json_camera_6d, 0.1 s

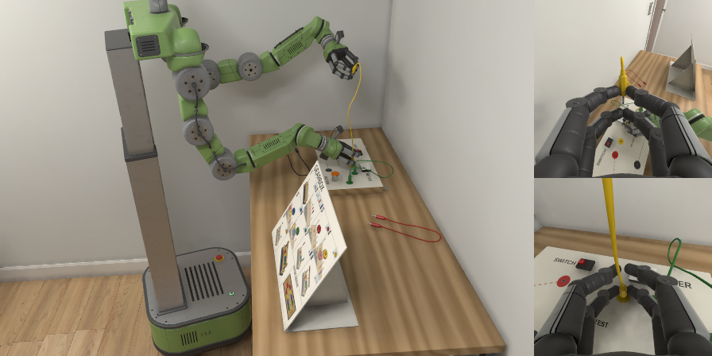R 337 -83 1872, 83 29 47, 29 49 -82, 3, tips 18 -9 147, 18 10 147, -18 12 148, -18 -12 148. L 309 -389 1781, 43 79 -44, -89 27 -37, 6, tips 19 10 146, 18 -11 146, -18 -5 146, -18 6 145. Base. Camera 980, -5 -86 -51
{"right": {"position": [0.337, -0.083, 1.872], "rotation": [0.468, -0.822, -0.325, 0.295, 0.492, -0.819], "gripper": 0.003, "thumb": [0.018, -0.009, 0.147], "index": [0.018, 0.010, 0.147], "middle": [-0.018, 0.012, 0.148], "ring": [-0.018, -0.012, 0.148]}, "left": {"position": [0.309, -0.389, 1.781], "rotation": [0.174, -0.549, -0.817, -0.888, 0.272, -0.372], "gripper": 0.006, "thumb": [0.019, 0.010, 0.146], "index": [0.018, -0.011, 0.146], "middle": [-0.018, -0.005, 0.146], "ring": [-0.018, 0.006, 0.145]}, "base": [0.000, 0.000, 0.000]}

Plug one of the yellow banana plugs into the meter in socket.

{"right": {"position": [0.337, -0.081, 1.872], "rotation": [0.470, -0.821, -0.323, 0.294, 0.491, -0.820], "gripper": 0.003, "thumb": [0.018, -0.009, 0.147], "index": [0.018, 0.010, 0.147], "middle": [-0.018, 0.003, 0.144], "ring": [-0.018, -0.002, 0.144]}, "left": {"position": [0.309, -0.389, 1.781], "rotation": [0.175, -0.549, -0.817, -0.888, 0.271, -0.372], "gripper": 0.000, "thumb": [0.019, -0.001, 0.141], "index": [0.017, 0.004, 0.140], "middle": [-0.018, 0.009, 0.138], "ring": [-0.018, -0.009, 0.138]}, "base": [0.000, 0.000, 0.000]}
